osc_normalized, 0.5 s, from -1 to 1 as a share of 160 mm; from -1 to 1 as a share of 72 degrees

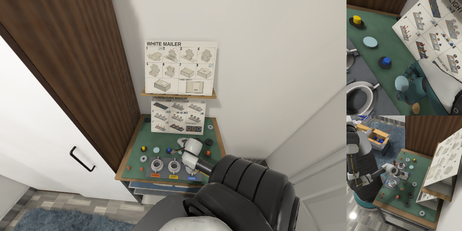R 322 -385 57, 0 0 -100, 91 -40 0, 25, tips 15 19 124, 15 74 125, 6 44 68, -10 40 60, -21 40 54. Base. Head -43 42. Camera 51 -62 754, 54 -50 -67, -68 -73 0

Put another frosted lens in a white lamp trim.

[-0.194, 0.529, 0.080, 0.000, 0.000, 0.189, 0.78, 0.000, 0.000, 0.000, 0.000, 0.000, 0.000, 0.000, 0.000, -0.021, 0.001, 0.006, -0.015, -0.004, 0.004, -0.014, 0.000, 0.000, 0.000, 0.000, 0.000]
